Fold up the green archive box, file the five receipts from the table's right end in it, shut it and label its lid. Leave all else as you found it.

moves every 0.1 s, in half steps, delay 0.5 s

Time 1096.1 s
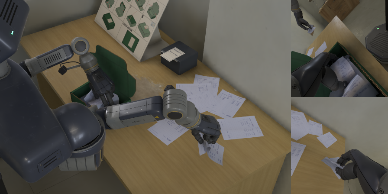C542 R544732458500600500594500533000t517544622i523557625m506556624r490543556l478542551e454714461 L457758531507599510437497578062t515492624i523415625m506415625r490460566l479461559e371725523

L500492498
L500476498i501499500
L500448498
L495428497
L480414501i499500500e492466529
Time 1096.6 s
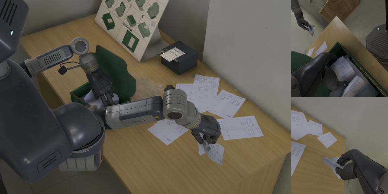C542 R544732458500600500594500533000t517544622i523557625m506556624r490543556l478542551e454714461 L457758531508599510437497578062t515492624i523415625m506415625r490460566l479461559e371725523

L458410506500498498500e477466524
L441428520497488495500
L431454537492476494500
L427476546488464491500
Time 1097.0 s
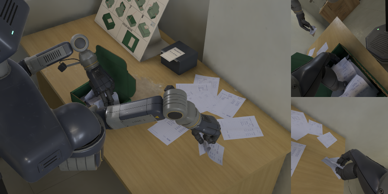C542 R544732458500600500594500533000t517544622i523557625m506556624r490543556l478542551e454714461 L457751532507599510437496578062t515492624i524414625m506415625r490460566l479461559e372721526

L428488550487458487500
L430492551487456487500e451524450
L430494550487454487500e458520452
L430494550487454487500e464520453
